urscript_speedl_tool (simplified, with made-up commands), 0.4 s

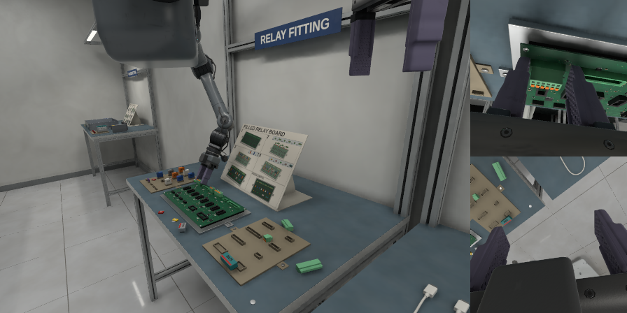R 194 -19 339, 0 100 0, 13 0 -99, 94. L -169 406 1050, -41 86 -29, 58 0 -82, 40. Base. Camera 443, -1 28 96, 100 4 0

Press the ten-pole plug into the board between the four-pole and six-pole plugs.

right: speedl(in_tool([0.000, 0.000, 0.000, 0.00, 0.00, 0.00]), a=5)
right: rq_move(0)
left: speedl(in_tool([0.000, 0.000, -0.013, 0.00, 0.00, 0.00]), a=5)
left: rq_move(151)
set_base([0.000, 0.000, 0.000])
